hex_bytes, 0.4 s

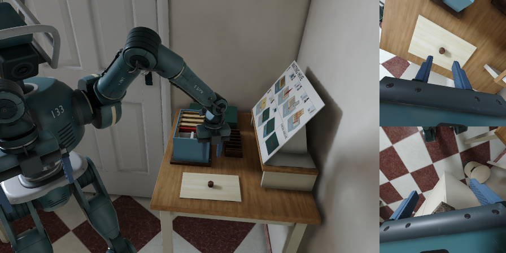R -305 418 394, 0 100 0, 75 0 66, 110. L 87 614 761, 0 100 1, 99 0 17, 42. Base. Camera 762, 1 54 84, 100 -1 0

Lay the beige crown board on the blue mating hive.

800800800800800800000728815B9C7EF7F8AC09EC800800800
